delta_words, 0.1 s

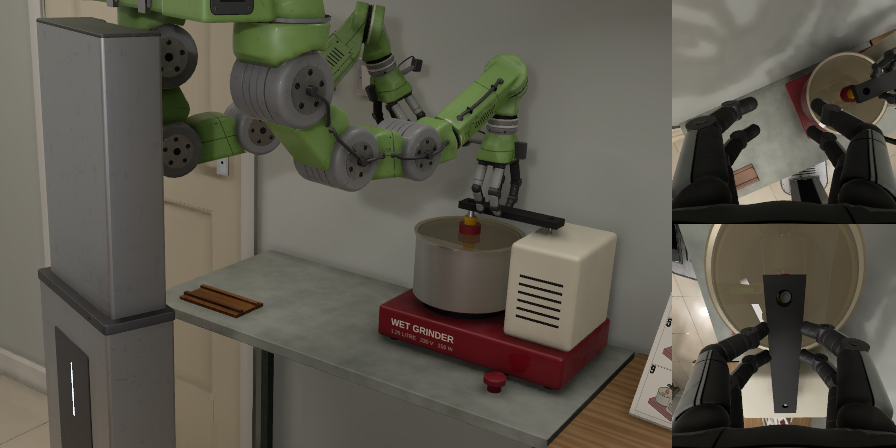R 330 491 1728, 0 100 0, 58 0 81, 31, tips 19 -22 146, 18 25 146, -18 24 146, -18 -23 146. L 158 385 1884, 37 91 21, 49 0 -87, 58, tips 19 37 146, 18 -38 147, -18 -37 147, -18 37 147. Base. Camera 784, 1 30 95, 100 -3 0

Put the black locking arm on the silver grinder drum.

R down 11 tipaway 0 close 15t500535481i500451470m500452471r500546472 L right 0 close 1t500501500i500500500m500500500r500500500
